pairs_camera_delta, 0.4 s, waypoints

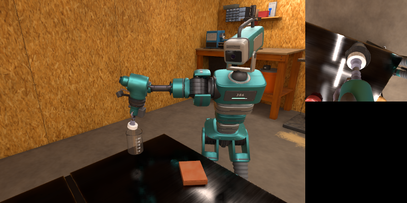R -86 97 829, -20 89 41, 35 -32 88, 0. Camera 489, -4 -94 -33

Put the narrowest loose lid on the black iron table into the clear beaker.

position x=+1 y=+31 z=+12 rotation rx=-0.1 ry=+0.2 rz=-0.4
